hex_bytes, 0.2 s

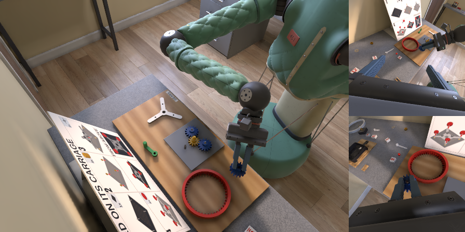R 189 661 301, -18 67 -72, -97 0 24, 16. L 376 506 110, -77 57 27, 33 0 94, 110. Camera 757, -1 81 59, 100 1 0

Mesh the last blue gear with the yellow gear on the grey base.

783A4A76A76780088CFEC800800800800800800000
